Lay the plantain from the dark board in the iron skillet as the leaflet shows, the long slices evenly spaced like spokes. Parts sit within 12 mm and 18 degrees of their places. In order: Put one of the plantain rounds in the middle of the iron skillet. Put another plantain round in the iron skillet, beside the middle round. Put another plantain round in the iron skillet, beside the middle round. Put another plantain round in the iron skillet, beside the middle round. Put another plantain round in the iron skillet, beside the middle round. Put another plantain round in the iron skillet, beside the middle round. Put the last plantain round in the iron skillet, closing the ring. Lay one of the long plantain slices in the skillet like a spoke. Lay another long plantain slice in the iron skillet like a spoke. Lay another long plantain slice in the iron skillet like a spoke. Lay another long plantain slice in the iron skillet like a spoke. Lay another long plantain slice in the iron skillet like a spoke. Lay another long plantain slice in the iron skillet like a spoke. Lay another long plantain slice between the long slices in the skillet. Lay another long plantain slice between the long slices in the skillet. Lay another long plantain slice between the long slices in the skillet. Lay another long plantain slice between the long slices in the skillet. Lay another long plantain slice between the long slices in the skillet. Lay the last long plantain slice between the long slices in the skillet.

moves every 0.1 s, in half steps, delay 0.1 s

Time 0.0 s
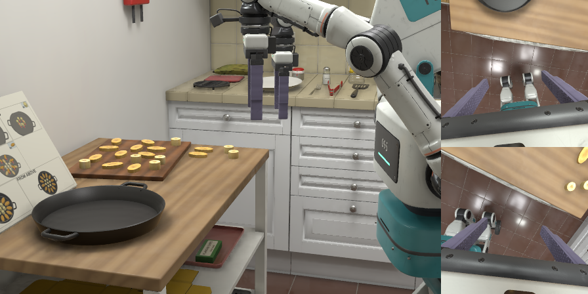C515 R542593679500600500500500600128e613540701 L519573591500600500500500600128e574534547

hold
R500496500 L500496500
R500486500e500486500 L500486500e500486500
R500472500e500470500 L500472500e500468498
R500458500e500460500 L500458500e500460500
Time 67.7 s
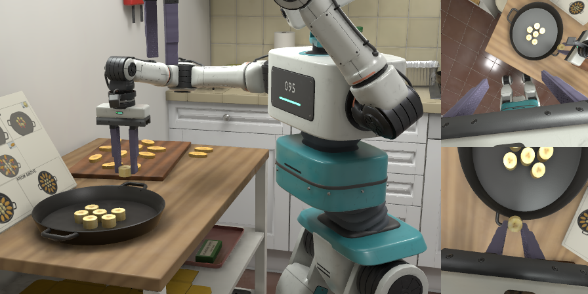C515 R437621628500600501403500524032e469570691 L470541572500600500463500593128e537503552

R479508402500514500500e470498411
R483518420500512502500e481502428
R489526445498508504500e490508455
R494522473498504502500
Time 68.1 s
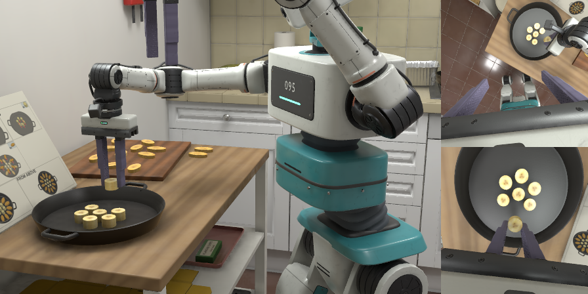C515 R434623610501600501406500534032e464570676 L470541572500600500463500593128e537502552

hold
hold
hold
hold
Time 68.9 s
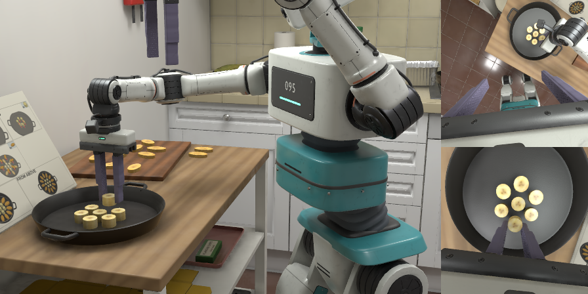C515 R433634606500600500406500535032e464575674 L470541572500600500463500593128e537503552

R500514500500500500506
hold
hold
hold
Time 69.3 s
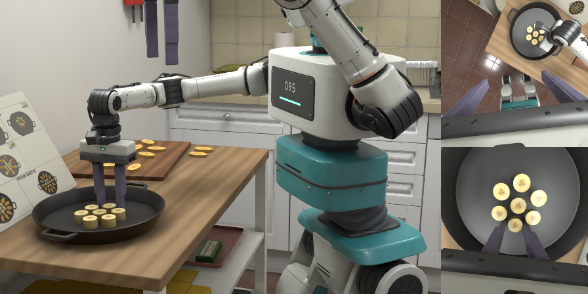C515 R433637606500600500406500535042e465576674 L470541572500600500463500593128e537503552

hold
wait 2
R500472502
R499442508498500500511
R497432534498498502500
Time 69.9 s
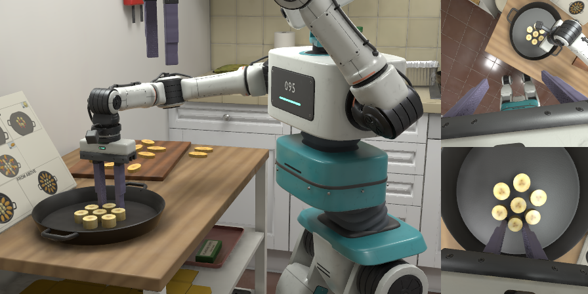C515 R433633607500600500406500535038e464573675 L470541572500600500463500593128e537503552

R494440564498496502500
R490460587496496502500e521478578
R489480597494496499500
R489494601494496501500
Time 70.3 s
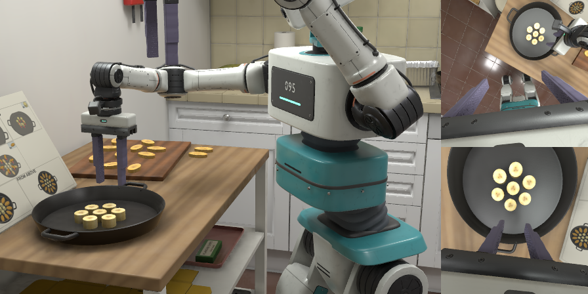C515 R431622619498600497406499533049e467570686 L470541572500600500463500593128e537503552

R489498601496496502500
R488500603496496502500
R488500603496496500500
R487500603494496501500
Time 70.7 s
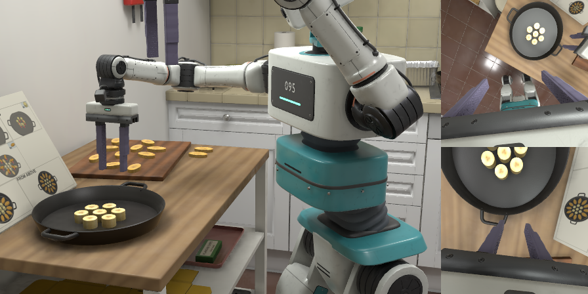C515 R429621642497600493405500530049e476569704 L470541572500600500463500593128e537503552

R489500601494496501500
R489498601496496502500
R489498601496498502500
R488500603496498502500
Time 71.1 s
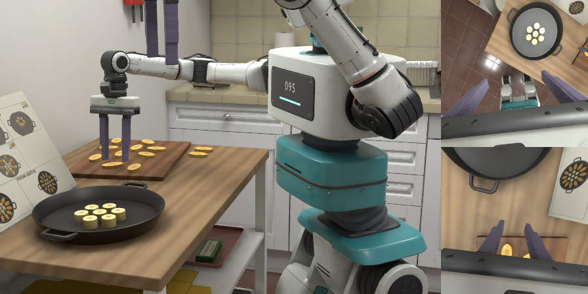C515 R426621664496599488404500527049e487568717 L470541572500600500463500593128e537503552

R488500603496496502500
R489500601496496502500
R488500603496496502500
R488498603496496502500
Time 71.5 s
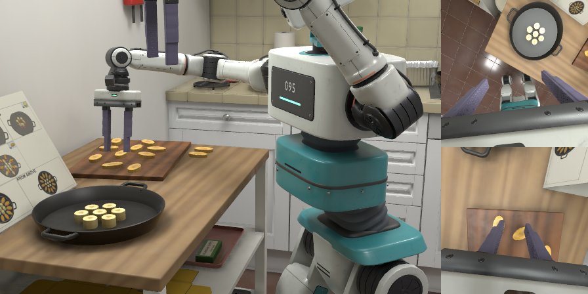C515 R424621690496599484403500524049e497566725 L470541572500600500463500593128e537503552

R488498603496496502500
R489502601496496502500
R489506595496496502500
R491514577
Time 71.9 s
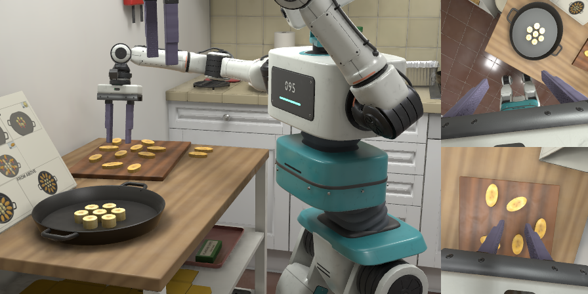C515 R421621710496598479402500521049e499565726 L470541572500600500463500593128e537502552

R493522556500498500500e490500495
R495518530e494496497
R497506510500500502500
R500500500
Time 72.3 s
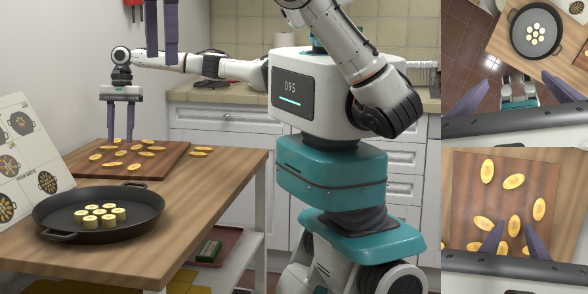C515 R420624723496597477402500520049e497565725 L470541572500600500463500593128e537503552

hold
R500504500
R498528500502500500500
R498552500502498498500
